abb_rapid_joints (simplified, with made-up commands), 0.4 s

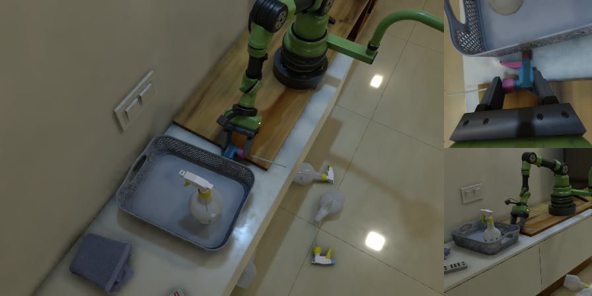R joints 9 63 110 -16 -36 -157, 389 -21 474, 59 13 -80, 8 -99 -10, 54. Camera 855 211 1335, -44 -26 -86, -51 86 0
MoveAbsJ [8.8,62.9,110.5,-15.7,-35.9,-156.8], v10, fine, tool0;
g_MoveTo 54.3;

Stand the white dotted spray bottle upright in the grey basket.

MoveAbsJ [13.7,60.0,115.1,-26.9,-42.6,-154.3], v150, fine, tool0;
g_MoveTo 51.4;
